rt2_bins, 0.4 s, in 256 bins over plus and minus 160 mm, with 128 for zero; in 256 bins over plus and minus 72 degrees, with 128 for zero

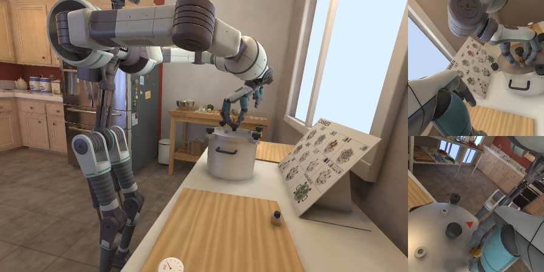R 613 14 1074, 4 1 -100, -95 -32 -4, 20, tips 21 38 153, 33 78 155, 9 78 155. L 691 253 1150, -1 0 -100, -62 78 0, 37, tips 21 -19 154, 21 -97 155, 9 -55 93. Base. Camera 646 -895 1213, -18 96 -24, 98 20 8

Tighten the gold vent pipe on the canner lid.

0 128 128 128 128 128 117 243 128 133 128 128 125 128 128 124 128 128 128 128 128 128 128 177 128 128 128 128 128 128 128 128 128 128 128 128
